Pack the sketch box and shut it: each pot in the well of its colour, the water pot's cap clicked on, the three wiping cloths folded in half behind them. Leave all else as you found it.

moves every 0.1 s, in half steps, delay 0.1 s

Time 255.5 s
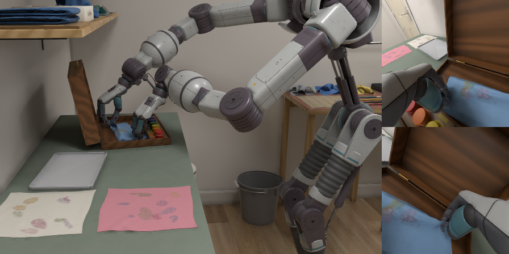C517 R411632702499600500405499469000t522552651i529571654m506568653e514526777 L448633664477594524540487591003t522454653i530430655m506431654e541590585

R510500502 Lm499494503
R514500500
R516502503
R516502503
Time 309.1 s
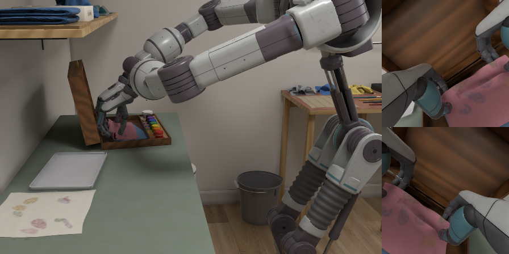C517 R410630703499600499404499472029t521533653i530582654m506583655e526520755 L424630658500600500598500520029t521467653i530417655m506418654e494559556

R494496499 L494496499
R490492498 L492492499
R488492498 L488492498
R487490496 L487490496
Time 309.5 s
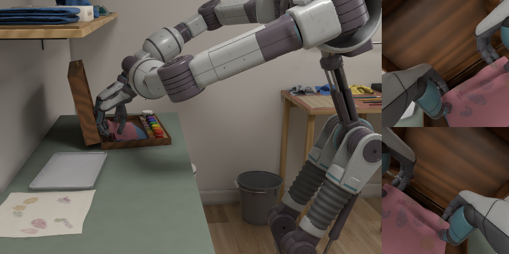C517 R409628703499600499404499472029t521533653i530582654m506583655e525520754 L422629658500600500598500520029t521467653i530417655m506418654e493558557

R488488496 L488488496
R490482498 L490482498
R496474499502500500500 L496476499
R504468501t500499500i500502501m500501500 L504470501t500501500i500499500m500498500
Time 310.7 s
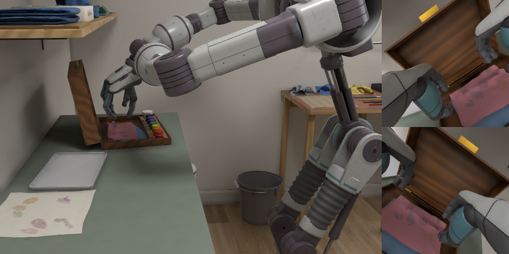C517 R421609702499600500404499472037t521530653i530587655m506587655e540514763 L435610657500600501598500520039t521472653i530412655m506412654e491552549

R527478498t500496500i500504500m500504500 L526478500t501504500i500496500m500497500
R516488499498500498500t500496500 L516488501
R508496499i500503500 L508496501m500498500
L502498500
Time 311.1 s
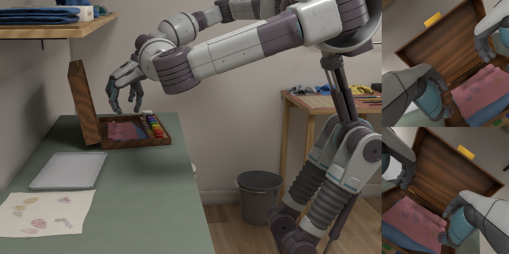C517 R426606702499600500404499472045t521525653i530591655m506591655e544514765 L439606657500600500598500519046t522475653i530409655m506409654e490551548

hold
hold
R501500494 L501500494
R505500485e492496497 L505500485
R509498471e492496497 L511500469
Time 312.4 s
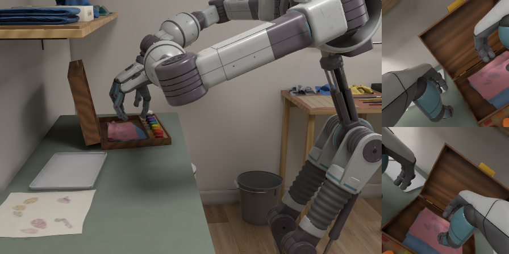C517 R436605670499600500404499472046t521525653i530591655m506591655e534514760 L450605626500600500598500519046t522476653i530408655m506409654e496552513

R525500387 L523500384e543492389
R519500384500502500500 L515500383498502498500e548486390
R515502383 L507502382e552482391
R507504384500504500500 L501504381500504500500e558480392
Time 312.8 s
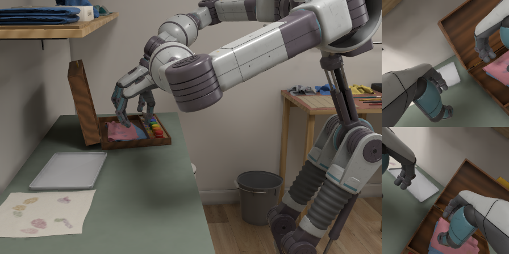C517 R441604647499600500404499473046t521525653i530591655m506591655e519516750 L454605602500600500598500519046t522476653i530408655m506409654e506549490

R501504385 L495504382500504500500e564478395
R499504384500504500500 L493504383500504498500e569476402
R497504384502504500500 L491502383500504498500e570474408
R499506384502504500500 L491506383500504500500e573474413
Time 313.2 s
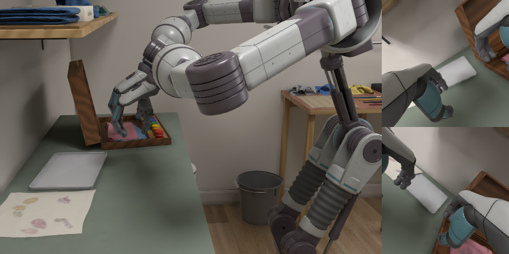C517 R442605623499600500403499476046t521525653i530591655m506591655e502520734 L454606578501600500599499516046t522476653i530408655m506409654e520544470

R497506382500504500500 L489506381500504500500e576474417
R497502384500504502500 L489500383500504500500e579470424
R499506384500504500500 L491504383500504500500e580472430
R499504384 L491504383500504500500e579472436
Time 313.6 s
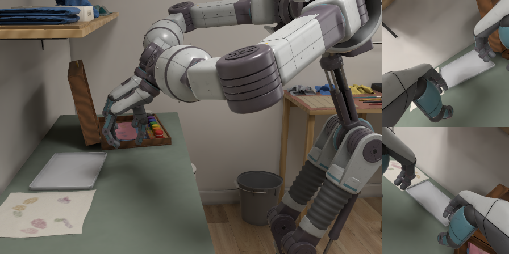C517 R442606599500600500402500479046t521525653i530591655m506591655e488523714 L452607554501600500599499513046t522476653i530408655m506409654e536539454

R497504384500504502500 L489506381500504500500e578472442
R493506383500504502500 L485504382500504500500e575472450
R487508384500504500500 L481506383e568474458
R476512391500504500500 L472510390500504500500e552478468
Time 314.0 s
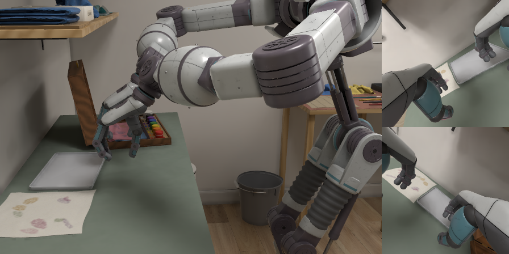C517 R441607575500600500402500481046t521525653i530591655m506591655e478527691 L449608530501600500599499510046t522476653i530408655m506409654e551533444

R464516399500504502500 L458516396500504500500e536484480
R454518413500504502500 L446516410500504500500e516492490
R445514426500504502500 L439516425502504500500e500496500
R441522440500504502500 L435524439500504500500e485504508
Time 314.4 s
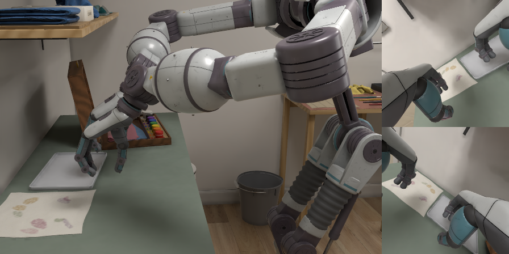C517 R433610555500600501401500484046t521525653i530591655m506591655e474530670 L440611510501600500600499507047t522476653i530408655m506409654e555531442

R434520447498504502500 L428522446500504502500e473506514
R429522454498504502500 L423522451e465508518
R426526459 L422524457500502502500e458510523
R423524461500502502500 L422522459500502502500
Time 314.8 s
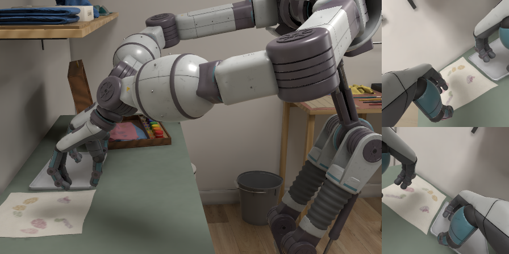C517 R420615544501600500401501487046t521525653i530591655m506591655e474533656 L425616499501600500600499505047t522476653i530408655m506409654e548533445

R425520461499504504500 L423522461500504502500
R433520465e506514436 L431522464
R442518470e506510442 L440520468498502502500
R451512478500502502500 L452512474498502502500
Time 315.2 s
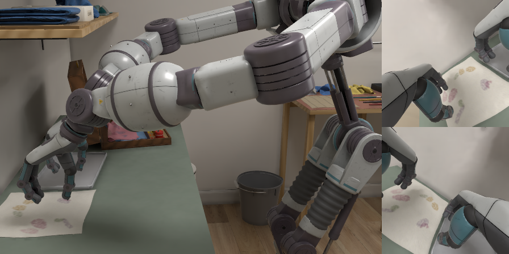C517 R406620536500600501401500489046t521525653i530591655m506591655e475536643 L410620491501600501600499502047t522476653i530408655m506409654e539535451

R462510484 L462510482
R473508490 L476506488
R483504495 L487504494
L495502495
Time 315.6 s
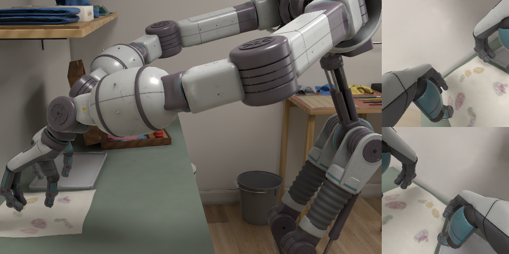C517 R399622533500600501400500490046t521525653i530591655m506591655e476538636 L403622487501600500600499502047t522476653i530408655m506409654e535536454

R498500500
hold
hold
R500504498 L500504500
R500508498 L498510498
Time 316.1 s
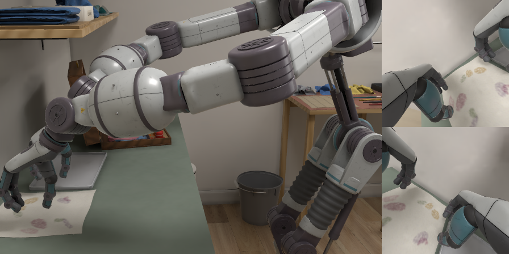C517 R399622533500600500401500490046t521525653i530591655m506591655e476538636 L403622487500600500600500502047t522476653i530408655m506409654e535536454

R501516496 L499518496
R499524494 L499524494
R499534492498500502500 L499532494500500498500
R499538492 L501538492e493510507
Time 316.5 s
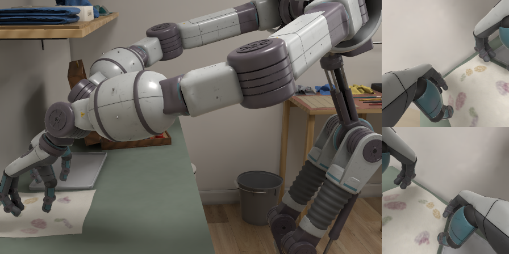C517 R399626532500600500401500490046t521525653i530591655m506591655e477541634 L403626486501600500600499502047t522476653i530408655m506409654e534539455

R499534496e506514487 L501536494e495508507
R499528496e506510487 L501528496
R498520498e506508491 L500522500
R502520502 L500520500
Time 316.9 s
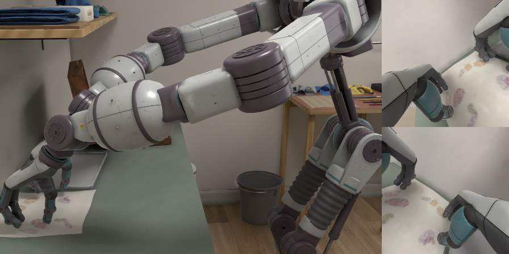C517 R398632530499600499401499490046t521525653i530591655m506591655e479544631 L403633485501600500600499502047t522476653i530408655m506409654e533540457

R500512502 L500512500
R498506500 L498506502
hold
hold
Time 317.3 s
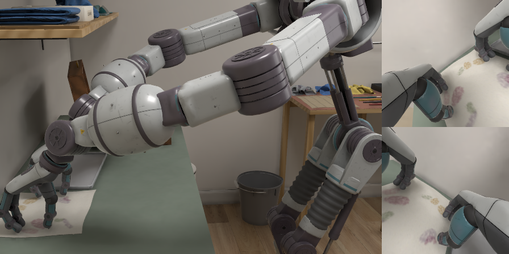C517 R399634531499600499401499490046t521525653i530591655m506591655e479545631 L403635485501600500600499502047t522476653i530408655m506409654e533542457

hold
R500502500
R500504500 L502504500
R500508500 L502506500
R500508500 L500508500
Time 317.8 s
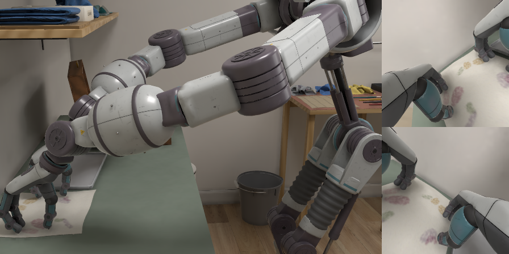C517 R398635531499600499401499490046t521525653i530591655m506591655e479546631 L403636485501600500600499502047t522476653i530408655m506409654e533542457

R502510500 L498508500
L500510500
L500512498
hold
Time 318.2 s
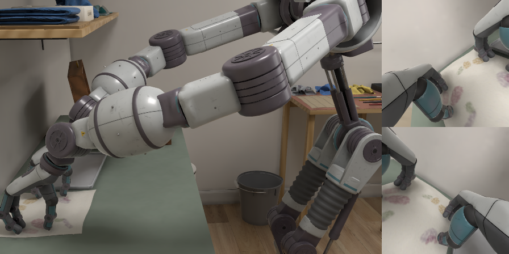C517 R399635531499600499401499490046t521525653i530591655m506592655e480546630 L403636485501600500600499502046t522476653i530409655m506409654e533542458

L500510498
L500510500500502498500
Rt501498500
Rm499500499
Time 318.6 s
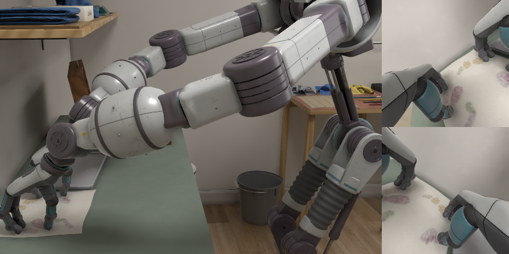C517 R399635531499600499401499490046t521526653i530591655m506592655e480546630 L403636485500600501600500501046t522476653i530409655m506409654e533542458

Lt499500500
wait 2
Rm501500501
R498508500500500498500t501497501 L500508500500500500500t499499501
Li501499500m500499501
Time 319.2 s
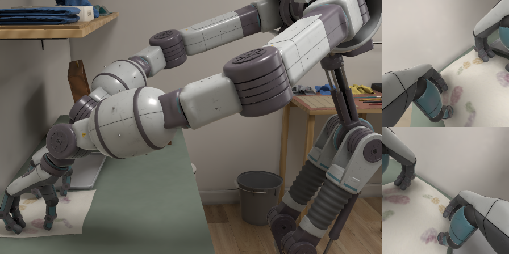C517 R399635531500600499401499490046t522525653i530591655m506591654e480546630 L403636485500600501600500501046t521476653i530409655m506409654e533543457

L500510498
R500510498
Rt500498500 Lm500500499
L498510498i499501500
Lt500501500
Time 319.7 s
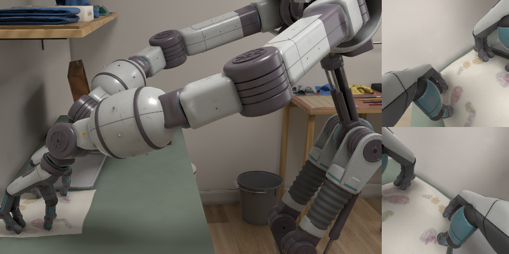C517 R398635531500600499400500490046t522524653i530591654m506591654e480546630 L403636485500600501600500501046t521475654i530408655m506409654e533542458

hold
Rm499501501 Lt500501499
hold
Rt499499501i500501501m500502501 L500508498m500500501
L500508498i500499500
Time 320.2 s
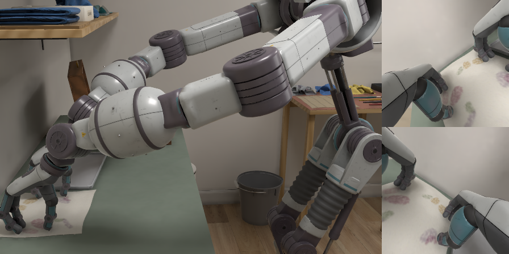C517 R398635531500600499400500490046t521524653i530591654m505591654e480546630 L403636485500600501600500501046t521476653i530409654m506409654e533543457

Rt500499500 L500510498
R500510500i500502500
Rt500505499i500495499m500497500 Lt500497500i500503500m500503500
Ri500493500m500495500 Lt500496500i500504500m500505500
Ri500494500m500495500 Li500505500
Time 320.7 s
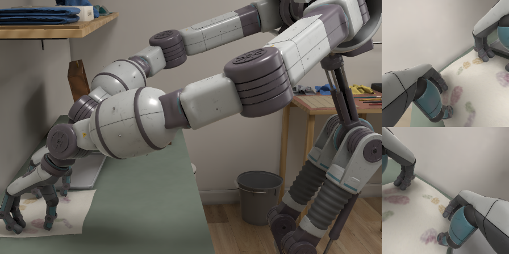C517 R398635531499600499400499490044t521525653i530589655m506590655e480546630 L403636485500600501600500501045t521475653i530410654m506410654e533543457

Rt500504500i500495500m500495500 Li500505500m500505500
Rt500503500i500493499m500495500 Lt500496500i500505500m500505500
Rt500503500m500495500 Lt500496500i500506500m500505500
R502512500t500504500i500494500m500495500 L500512498498500498500t500496500i500506500m500505500
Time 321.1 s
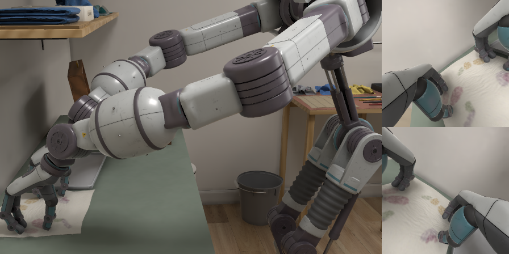C517 R398635531499600499401499490033t521530653i530583655m506584654e480546630 L403636485500600501600500501038t521473653i530413655m506416655e533543457

Rt500504500i500495500m500495500 Lt500495500i500506500m500505500
R500510500t500504500i500495500m500495500 Lt500496500i500507499m500505500
Rt500505500i500494500m500495500 L502512498t500496500i500508499m500505500
Rt500505500i500494500m500495500 Lt500496500i500508499m500505500
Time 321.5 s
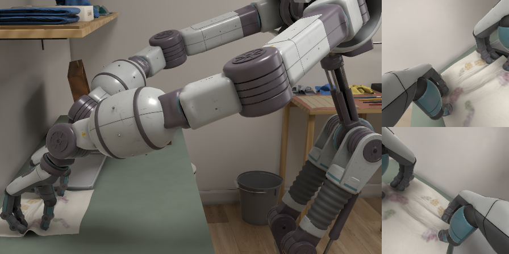C517 R398635531499600499400499490025t522532653i530578655m506578654e480546630 L402636485499600500600501501029t521469653i530416655m506422655e533543458

Rt500506500i500494500m500495500 Lt500496500i500507500m500505500
Rt500505500i500498499m500495500 Lt500496500i500506500m500505500
Rt500506500m500495500 L500510498t500495500i500506500m500506500
Rt500506500m500495500 Lt500495500i500508499m500506500
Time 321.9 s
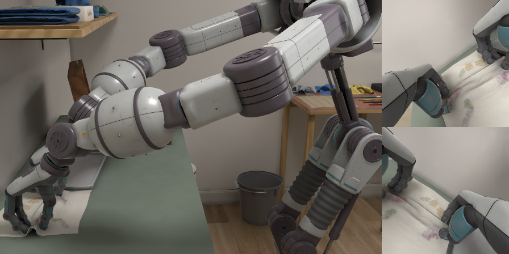C517 R398635531499600499400499490015t521537654i530574655m506572655e480546631 L403636485500600500600500501019t522464653i530423655m506428655e533543458

R500510500t500506500m500495500 L502512498t500495500i500509499m500506500
Rt500507499m500495500 Lt500495500i500508499m500506499
Rt500508499m500494500 Lt500495500i500507499m500506499
R498510500t500509499m500494499 Lt500494500i500506500m500505500
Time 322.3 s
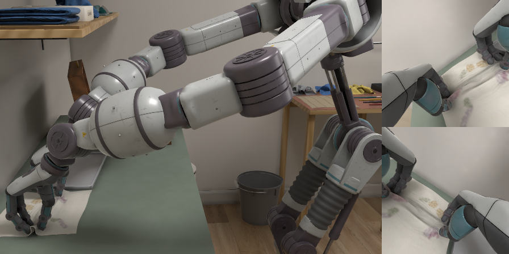C517 R399635531500600499401500490009t521541654i530574654m506566655e480546630 L403636485500600500600500501006t522459653i530431655m506435655e533543457

Rm500495499 Lt499494500i500505500
Rt500507499m500497500 Lt499498500i500506500
Rt500508499 Lt500491497i500505498m500503498
R498512500t500508499 Lt501481494i500511496m501506497
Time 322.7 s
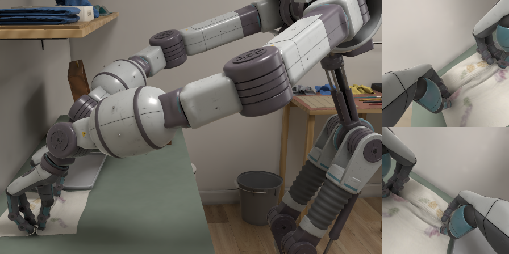C517 R399635531500600499401500490002t521546654i530574654m506562655e480546630 L403636485501600500600499501000t522458654i530437655m506438655e533542458

R498512500t500508499 Lt502472490i499515493m501509495
Rt501508498i500498500m500498499 Lt503469489i499515493m501509495
Rt502518494i500492497m501494497
Rt503527489i499486495m501491495
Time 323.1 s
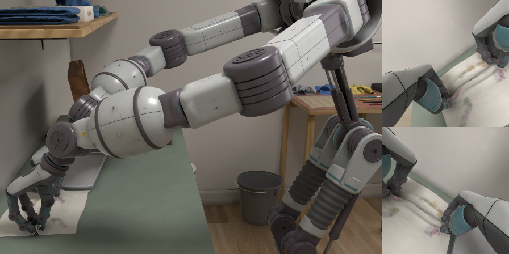C517 R399635531500600499401500490000t521549654i530573654m506562655e480546630 L403636486501600500600499501000t520458654i527440654m506442653e533542458

R498510500t503528488i499486494m501490495
R498510500
Ri500487495
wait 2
R498512500
L499510496
hold
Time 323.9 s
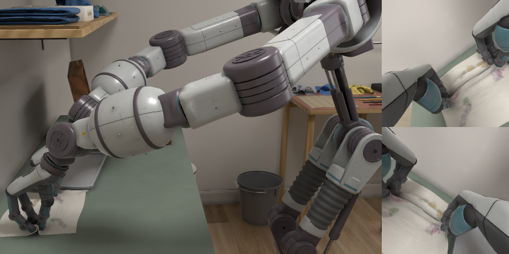C517 R399635530500600499401500490000t522551653i530570653m506561654e480546630 L403636485501600500600499501000t521458654i528440654m506442653e533542458

hold
hold
L498512498
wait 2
R500510500 L499510496
R500506500 L499508496
R498502500 L499502496
R498496500 L498496498
R500488500 L498488498
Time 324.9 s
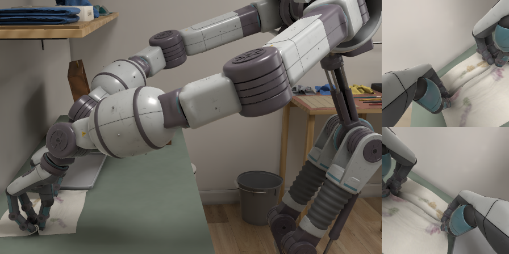C517 R399635531500600499400500490000t522552653i530570653m506561655e479546631 L403636485501600500600499501000t521457654i528440654m506442653e533542457

R500480502 L500480498
R500476502 L502476498
R500476502 L502476500
R500474500 L500474500
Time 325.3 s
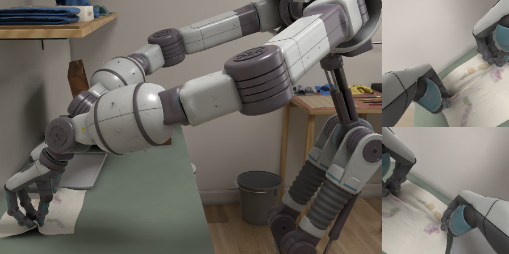C517 R399631531500600499401500490000t522552653i530570653m506561655e478544632 L403632485500600500600500501000t521457654i528440654m506442653e534540456

R500468500 L498468500
R500462500e491474507 L500460498
R502458500 L500456500
R502454500 L502454500
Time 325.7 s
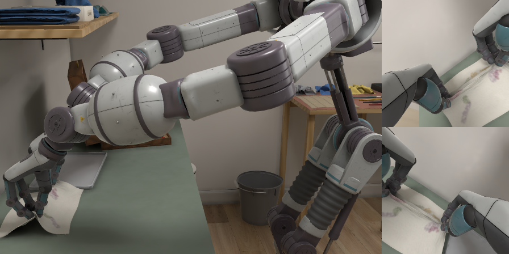C517 R398624531500600499401500490000t522552653i530570653m506561655e477539634 L403624485500600500600500501000t521457654i528440654m506442653e535537454

R502456500 L502456500e504476490
R500456500 L500456498
R502454500 L502456498
R506456499 L506456499
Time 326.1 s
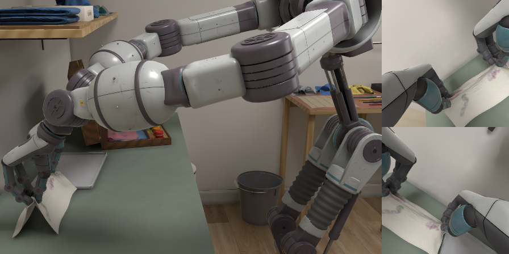C517 R399614531500600499401500490000t522552653i530570653m506561655e475535637 L403615485500600500600500501000t521457654i528440654m506442653e536533452

R512460500e494472509 L510456500
R512466500e494474509 L512466498
R510470502 L511472498
R508486501 L508486499
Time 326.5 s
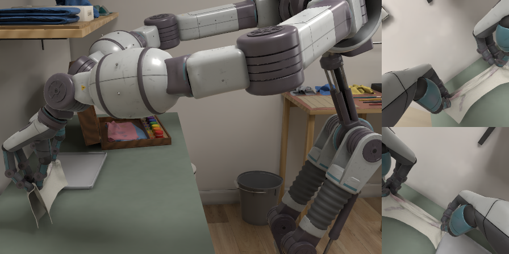C517 R401605530499600499401499490000t522552653i530570653m506561655e474530639 L405607485500600500600500501000t521457654i528440654m506442653e539530450

R502490500 L504490501
R500496500 L500494498
hold
hold
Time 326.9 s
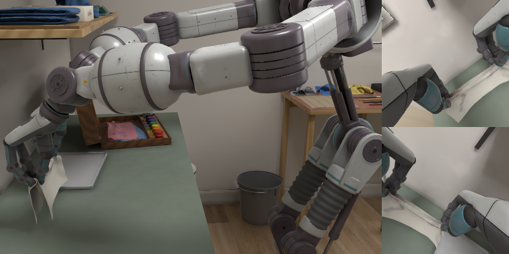C517 R402604531500600499401500490000t522552653i530570653m506561655e474529639 L406605485500600500600500501000t521457654i528440654m506442653e539529449

hold
hold
R500500500
hold
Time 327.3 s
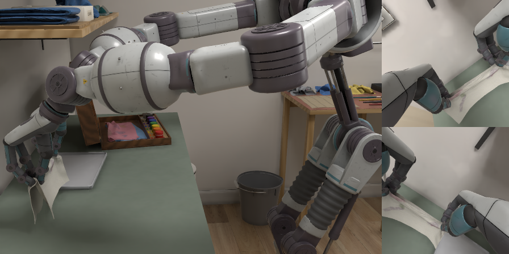C517 R402604531500600499401500490000t522552653i530570653m506561655e474529639 L406605485501600500600499501000t521457654i528440654m506442653e539529450

hold
hold
hold
hold
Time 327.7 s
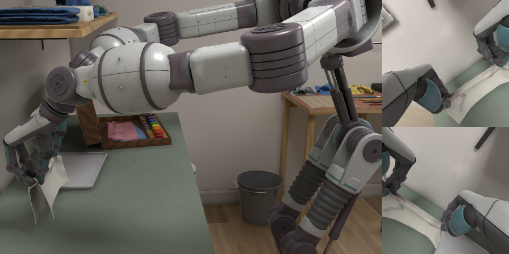C517 R402604530500600499401500490000t522552653i530570653m506561655e474529639 L406605485501600500600499501000t521457654i528440654m506442653e539529450

hold
hold
hold
hold
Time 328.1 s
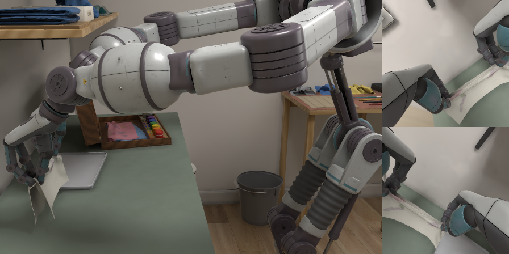C517 R402604530500600499401500490000t522552653i530570653m506561655e474529639 L406605485501600500600499501000t521457654i528440654m506442653e539529450

hold
hold
hold
R504500503 L504500501
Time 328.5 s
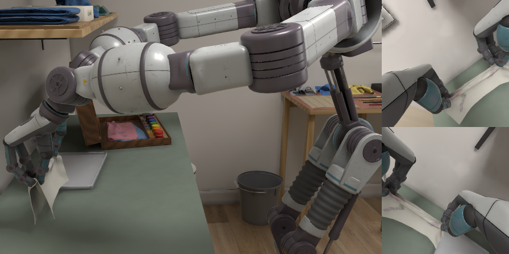C517 R402604530500600499401500490000t522552653i530570653m506561655e474529639 L406605485501600500600499501000t521457654i528440654m506442653e539529450

R508500503 L510500504
R515498507 L517500507
R525498510 L525498508
R534496514 L535496512500498500500
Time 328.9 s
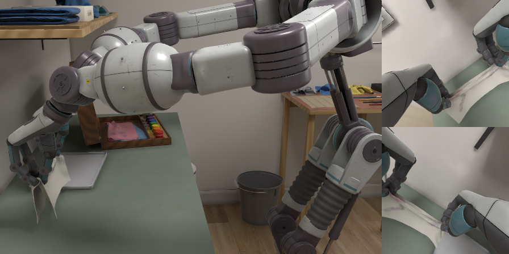C517 R404604532500600499401500490000t522552653i530570653m506561655e474529642 L409605486500600500600500501000t521457654i528440654m506442653e542529448

R542496517502498500500 L544494517
R549494520e496490536 L553496521500498500500e536488478
R557494522500498498500e495488540 L561494522500498500500
R563494525500498498500e497490542 L567494523
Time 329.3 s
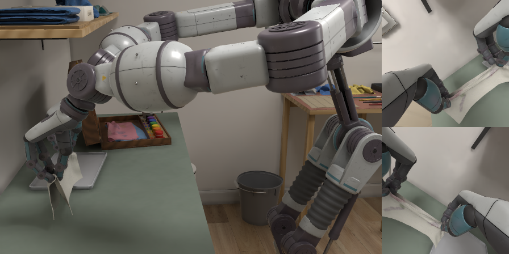C517 R414602535499600499401499489000t522552653i530570653m506561655e473528649 L419604490500600500600500503000t521457654i528440654m506442653e549527444

R566496527e499496544 L570494528500498498500
R566494529502496500500e499494544 L570494532502496498500
R565494533e500494547 L569494534
R560494540500496498500e502494549 L564494541500498498500
